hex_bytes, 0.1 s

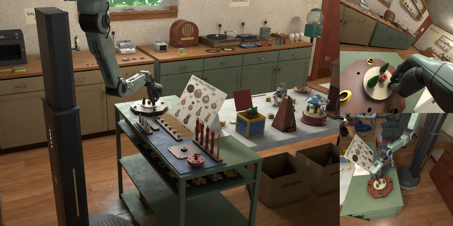R -100 888 2393, 2 99 16, 49 -15 86, 4, tips 19 42 148, 32 64 150, 7 67 149, -13 52 67. Base. Camera 1772, 0 38 92, 100 -1 0

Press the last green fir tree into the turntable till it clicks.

7F87F9823800800800FFF8008147F37F97F47F9800800800800800800800800800
